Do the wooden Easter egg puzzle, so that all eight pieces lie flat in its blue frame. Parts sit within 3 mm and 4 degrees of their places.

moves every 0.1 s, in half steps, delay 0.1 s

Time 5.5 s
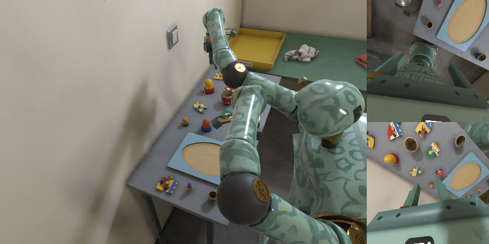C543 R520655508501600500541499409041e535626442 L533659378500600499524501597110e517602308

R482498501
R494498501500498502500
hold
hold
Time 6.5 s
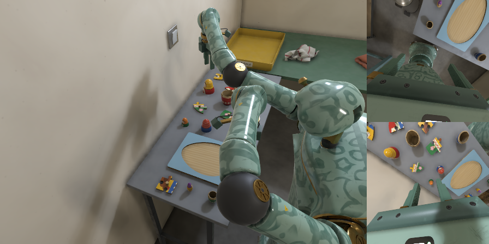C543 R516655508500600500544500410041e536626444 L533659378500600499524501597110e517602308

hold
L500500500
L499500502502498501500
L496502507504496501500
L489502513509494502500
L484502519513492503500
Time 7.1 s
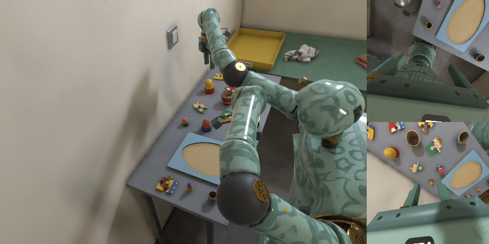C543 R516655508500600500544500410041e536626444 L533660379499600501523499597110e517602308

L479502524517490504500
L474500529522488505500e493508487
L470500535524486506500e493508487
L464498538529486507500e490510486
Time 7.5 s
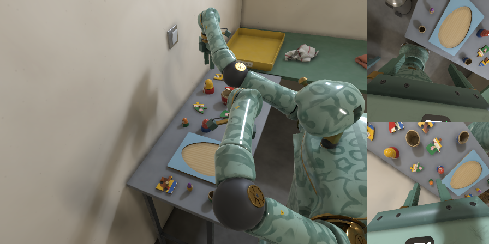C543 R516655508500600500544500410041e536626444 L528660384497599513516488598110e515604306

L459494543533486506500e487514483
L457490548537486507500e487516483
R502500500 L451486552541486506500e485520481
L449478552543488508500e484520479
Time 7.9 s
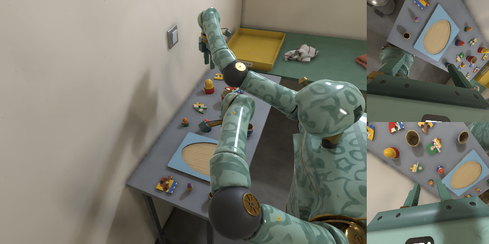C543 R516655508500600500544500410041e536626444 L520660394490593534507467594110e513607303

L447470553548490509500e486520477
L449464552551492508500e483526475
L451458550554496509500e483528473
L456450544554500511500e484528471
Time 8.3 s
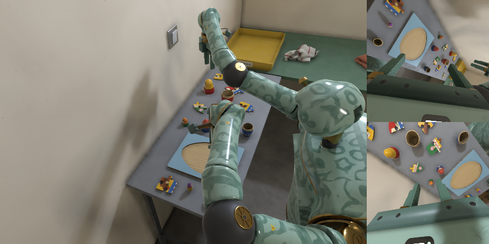C543 R516655508500600500544500410041e536626444 L509654405482577562502438578110e510611299

L464444538554506511500e487526474
L472442530552512511500e486530470
L483440521552518511500e487532472
L496442509551522514500e487534466
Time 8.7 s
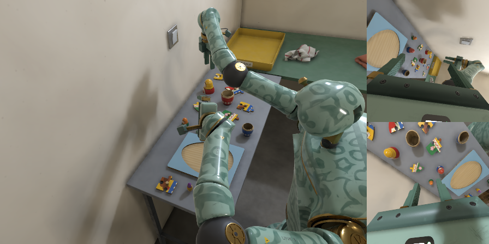C543 R516655508500600500544500410041e536626444 L501644414481547586510413549110e507617293

L508446498548528517500e489534466
L519452487540532519500e492532467
L527462477535536522500
L531470467528538528500e498520469
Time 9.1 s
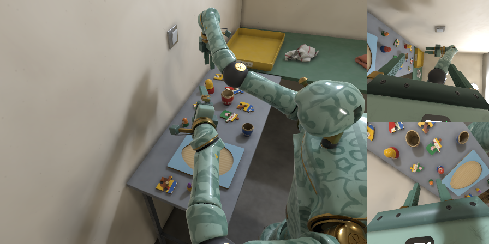C543 R516655508500600500544500410041e536626444 L502632414496514599526405514110e505623287

L530480457521538534500e502516467
L528494447512538540500e508506465
L518508442503536545500e510502466
L508520436493532547500e515494463
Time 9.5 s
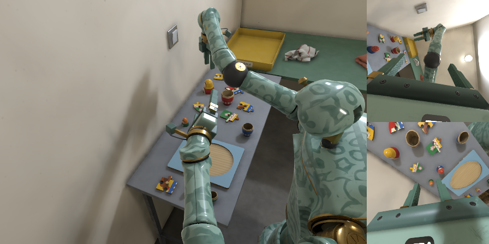C543 R516655508500600500544500410041e536626444 L508628405522500598549413489110e505627279

L495534431486528549500e517488469
L483544424477524549500e519486468
L471554417469518547500e521486468
L456562410461514543500e521486470
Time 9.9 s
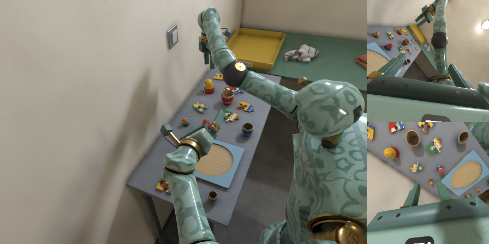C543 R516655508500600500544500410041e536626444 L507635390539520590573434483110e509625272

L444564401456508538500e521492468
L437562392453502535500e523488469
L434556387450498531500e520490474
L430550380449492525500e520492474
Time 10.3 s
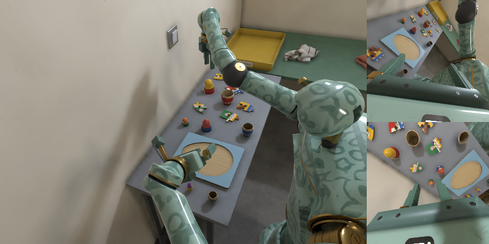C543 R516655508500600500544500410041e536626444 L496649370534555576588453495110e513624265

L429544374447486520500e522492474
L435534374451480517500e521492476
L441524375452478514500e519494479
L448516375455474509500e518494481
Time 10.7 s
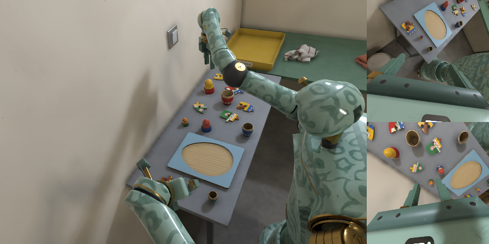C543 R516655508500600500544500410041e536626444 L481659343518583553593469518110e517623259

L455510381458472506500e514498484
L464504390462472506500e514498484
L471500396466472505500e516498483
L478496405472472503500e513498486
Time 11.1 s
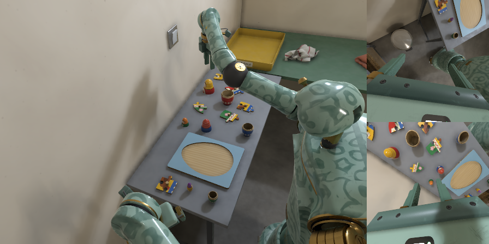C543 R516655508500600500544500410041e536626444 L471661318506596528588482543110e521623255

L485496415475472500500e510500489
L488494427477474500500e510498491
L492494438482478501500e508500492
L495494448486480502500e508500492
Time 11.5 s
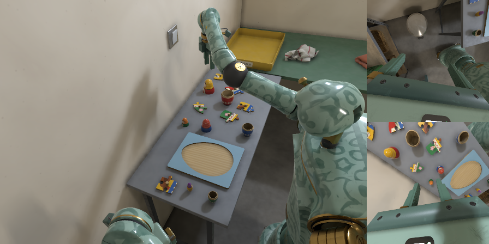C543 R516655508500600500544500410041e536626444 L467661300501599510578493563110e524623252

L497494457488484501500e505500495
L498494468490488501500
L501496479494492500500
L501498489
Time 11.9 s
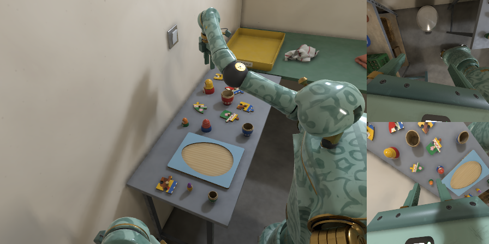C543 R516655508500600500544500410041e536626444 L466660290500600501569499572110e525623250

L501498496
hold
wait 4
L502498501
hold
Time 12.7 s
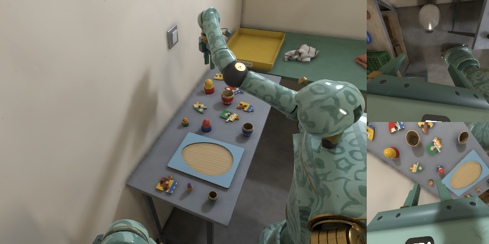C543 R516655508500600500544500410041e536626444 L466660289500600500568500573110e525623250

hold
L502498500
B501499495
B504495483
B509489468
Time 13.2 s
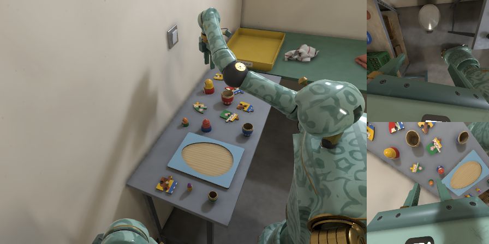C543 R517655508500600500543500410041e536626445 L466660289500600500568500573110e525623250

B513484453
L500498506498498500500 B515481441
B516479434
B517478433
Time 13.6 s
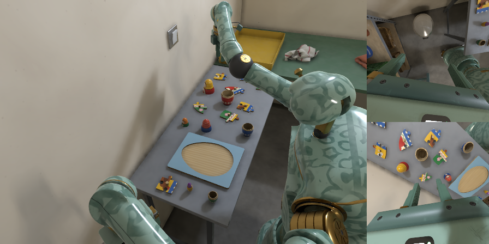C543 R531655524500600500534500406041e545626461 L458660311500600500575500566110e509623270

B516479437
B515481443
B512485454
B508490468
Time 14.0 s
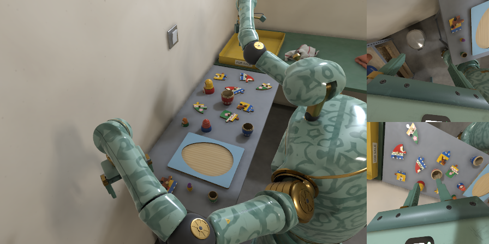C543 R561655548500600500515500401041e563626483 L448660354500600500586500551110e492623302

B504495485
hold
hold
hold
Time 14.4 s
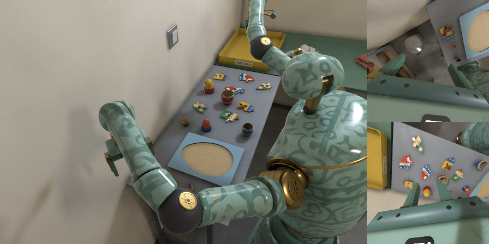C543 R574655556500600500507500400041e569626490 L447659371500600500590500544110e487623313

hold
hold
hold
hold
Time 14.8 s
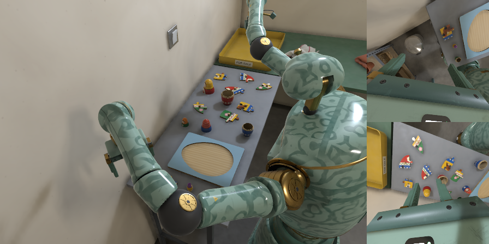C543 R574655556500600500507500400041e569626489 L447660371500600500590500544110e487623313

R504500501500500498500
R515500502500498494500
R531502507503496487500
R548502509505494478500e496522509
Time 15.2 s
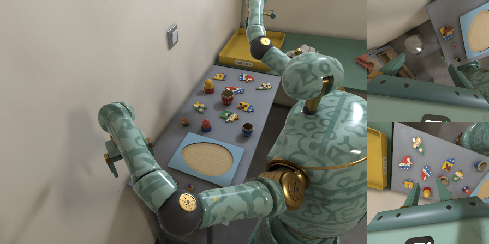C543 R575655556502600500508500400041e569626490 L447660371500600500590500544110e487623313

R563500513504492468500e497530513
R578494513502490458500e500534515
R590486512499486449500e500538516
R601472507497484441500e500542516
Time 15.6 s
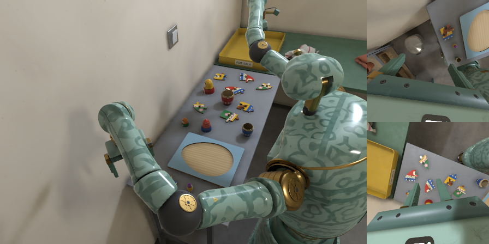C543 R586655559520598503513501401041e569632492 L447660370500600500590500544110e487623313

R606458502493484432500e501550518
R600438495485486423500e505556519
R588418488478488415500e507564521
R567398479470490408500e509572518
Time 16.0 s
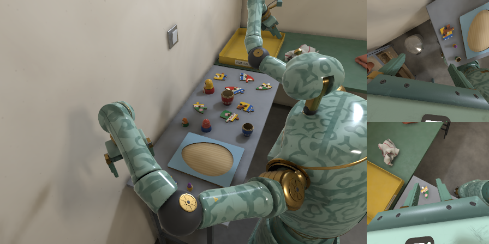C543 R609647560566575504522485404041e569642496 L447660370500600500590500544110e487623313

R537378468463496402500e513578517
R497368457455504398500e515582517
R450366451451516395500e522586513
R397376444450528391500e527590510
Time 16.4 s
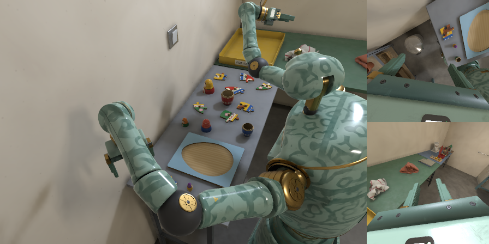C543 R618622554599515496504451413041e572657499 L447660370500600500590500544110e487623313

R343400435451540389500e533594506
R297436426461554388500e540594504
R268472415490568379500e564584517
R281496419532566366500e593552540
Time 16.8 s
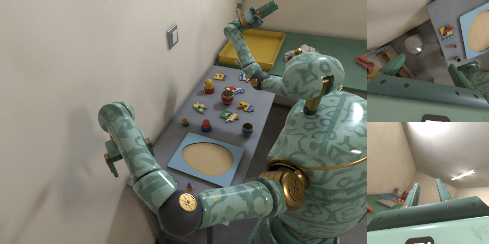C543 R588601540575437479439447441041e578676501 L447660370500600500590500544110e487623313

R332514450555548360500e616508557
R374532485555536358500e625474563
R391562493554536362500e620452556
R399602482558534372500e602440544
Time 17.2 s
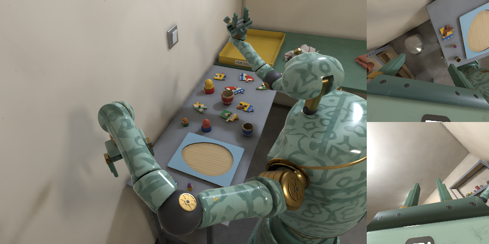C543 R550603529483421441414541470041e599680511 L447659371500600500590500544110e487623313

R423634480561530383500e585436532
R458656498561528392500
R497664530553528400500
R533668558545532402500
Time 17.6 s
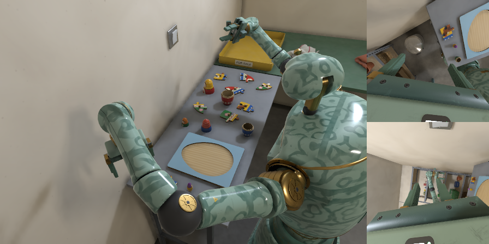C543 R533629525427493432475595516041e617668517 L447660370500600500590500544110e487623313

R567660578538536408500
R596648587534540413500
R620632589527542419500e565466496
R635616585522540424500e562470491
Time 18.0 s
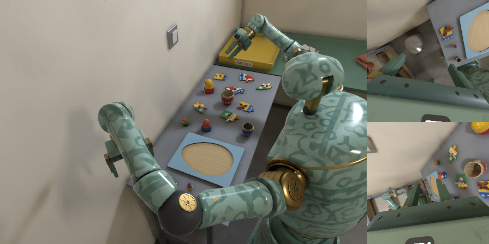C543 R545664540432560459545580540041e632659518 L447660371500600500590500544110e487623313

R643600577520540431500e555478490
R642582565518538440500e551488489
R638568554513534447500e545490489
R628556542511530454500e542488487
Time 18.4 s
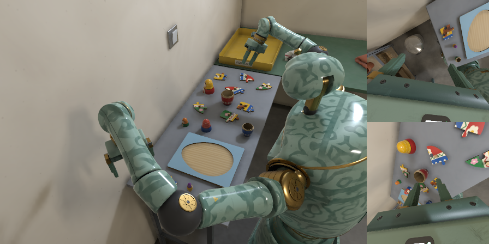C543 R574686557463592486587540529041e645655516 L447660370500600500590500544110e487623313

R616544532509528461500
R596532521506524467500
R578526515506518474500
R558518510505512480500
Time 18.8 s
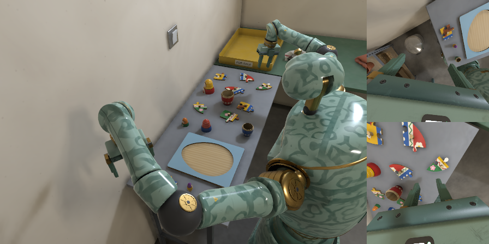C543 R596696565487599496598514513041e653654513 L447660370500600500590500544110e487623313

R540510504503508487500
R521504501500504494500
hold
hold
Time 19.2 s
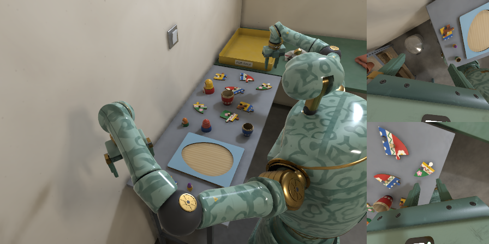C543 R607699566499600500600501505041e655654512 L447659370500600500590500544110e487623313

hold
R500514500
R498534500502500500500
R500562500
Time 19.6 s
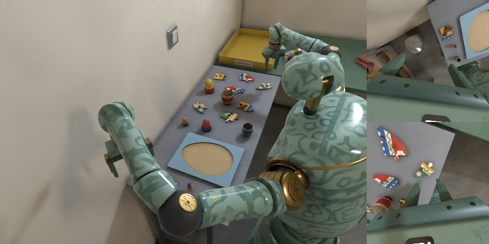C543 R608702567500600500600500505041e655654512 L447660370500600500590500544110e487623313

R500580500
R500582500500500500500
R500570500
R502546500
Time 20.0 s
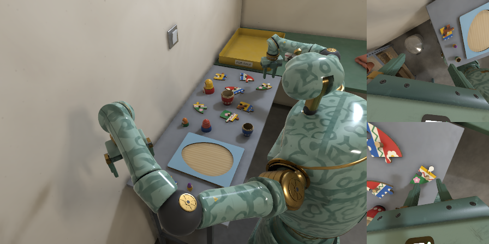C543 R607718567500600500600500504041e655657512 L447660371500600500590500544110e487623313

R502526500
R501512498
hold
hold
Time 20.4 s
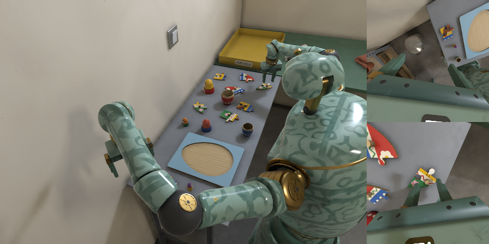C543 R607723567500600500600500504041e655658512 L447660371500600500590500544110e487623313

R500498500
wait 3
R497514497
R495528495
R497528497
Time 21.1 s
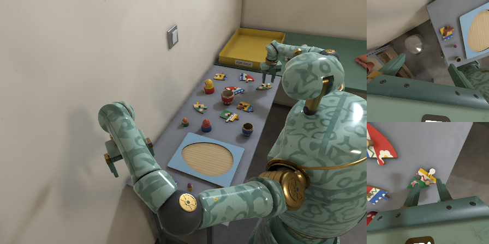C543 R607724566500600500600500504041e655658512 L447660370500600500590500544110e487623313

R500520500
R502512500
hold
hold
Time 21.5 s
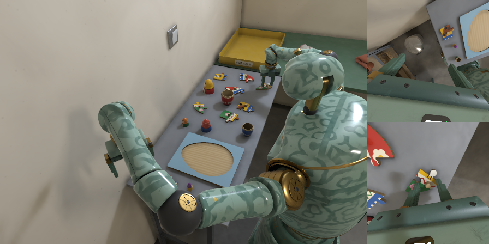C543 R607730566500600500600500504041e654660512 L447660371500600500590500544110e487623313

R500498498500500500460
R500498498500500500460
R500498500500500500472
hold
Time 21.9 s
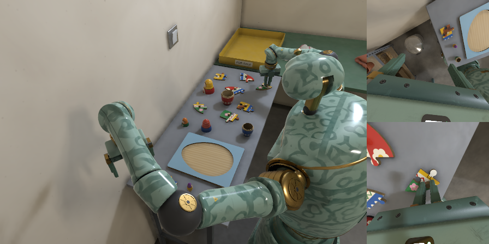C543 R607729566500600500600500504012e654660512 L447660370500600500590500544110e487623313

hold
hold
R500484498
R499466496500498500500
R489444482500492500500
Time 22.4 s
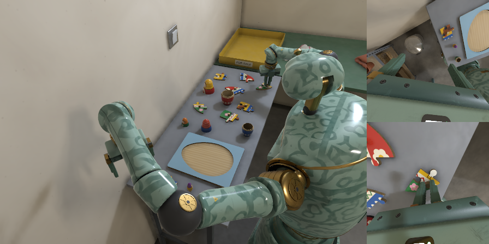C543 R607728566500600500600500504012e654659512 L447660371500600500590500544110e487623313

R476432463500484500500
R459434436500472500500
R443446413498462500500
R436458403498456499500
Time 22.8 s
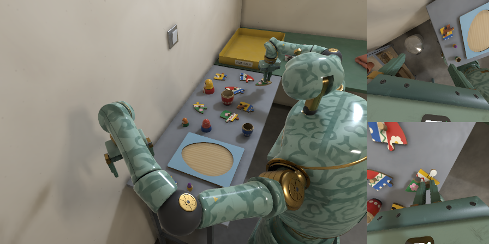C543 R602716558500600501599500516012e658656511 L447660371500600500590500544110e487623313

R433466399498454500500
R432472396498452500500
R432476396498452500500e472494513
R430480396498452500500e459496517
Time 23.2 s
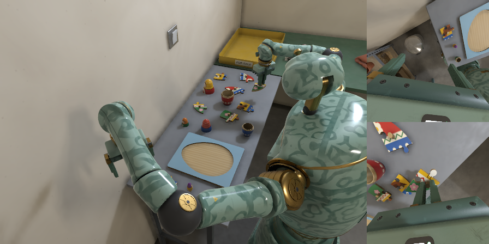C543 R588708538500600501588499547012e657656511 L447660371500600500590500544110e487623313

R430482396498454500500e449496519
R430486394498454500500e441498521
R429486392498452500500
R432490394498452499500
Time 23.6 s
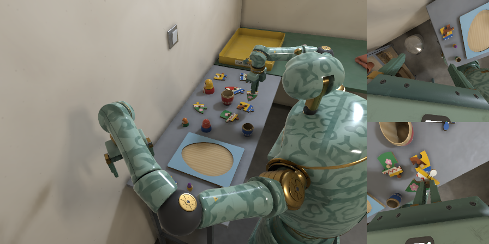C543 R576704518500600501570499571012e647655515 L447660371500600500590500544110e487623313

R432490394498452500500
R430492394498452500500
R429492392498452500500
R430496394500452500500
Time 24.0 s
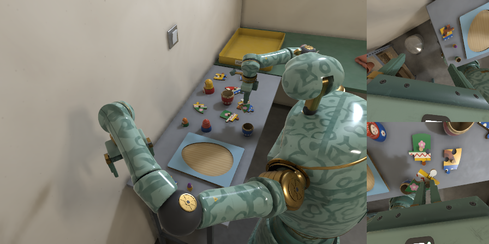C543 R560702493500600501537499593012e627655519 L447659371500600500590500544110e487623313

R432500394500452500500
R432504394498452500500
R432510394498454500500
R432518396498454500500
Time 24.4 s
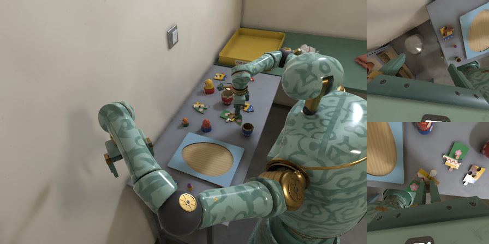C543 R545702471501600501503499600012e602654516 L447660370500600500590500544110e487623313

R433528397498454500500
R439542408498458500500
R449556420499464502500
R466562447499476502500
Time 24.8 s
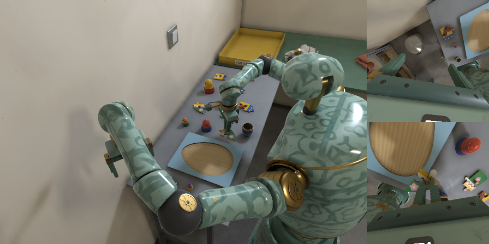C543 R532708450501600501470500596012e579656505 L447660370500600500590500544110e487623313

R482562470498486500500
R493548487
R497530495500498502500
R500514498
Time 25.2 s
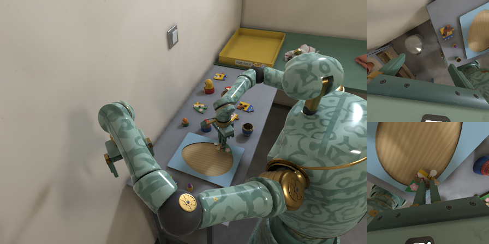C543 R527720443501600500459500591011e572663500 L447660371500600500590500544110e487623313

hold
hold
hold
hold
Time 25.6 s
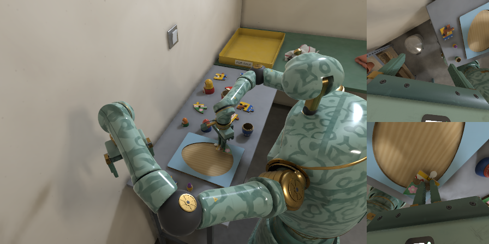C543 R527721442500600500459500591012e572664499 L447660370500600500590500544110e487623313

R508510498
R514524497
R514530497
R510528498
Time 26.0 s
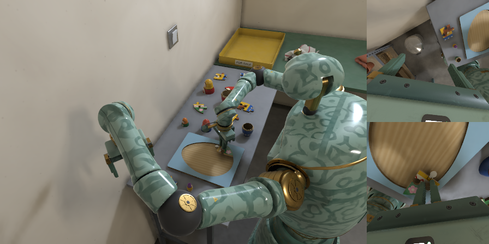C543 R528725442500600500459500591012e573666499 L447660370500600500590500544110e487623313

R504520499
R502514500
R502512500
R502512500
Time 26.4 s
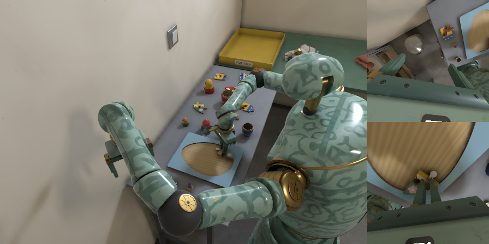C543 R529729442500600500459500591012e574668499 L447660370500600500590500544110e487623313

R502510500
R502514501
hold
hold
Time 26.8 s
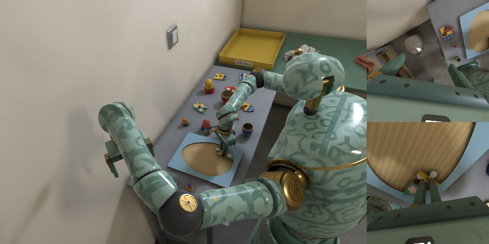C543 R529729442499600502459498591012e573669499 L447660370500600500590500544110e487623313

hold
R502506501
R502498501
R502496501
R502498501498498499500
R502502501
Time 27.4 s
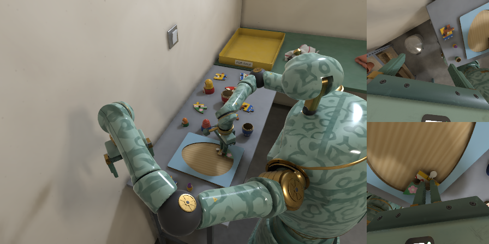C543 R529729442500600500459500591012e574669500 L447660371500600500590500544110e487623313

R502506501
R502508501
R502510501
hold
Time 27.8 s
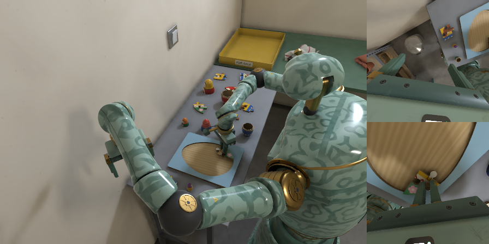C543 R529729442500600500459500591012e574669500 L447659370500600500590500544110e487623313

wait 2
R502504501
R502498501
R502496501500498500500
hold
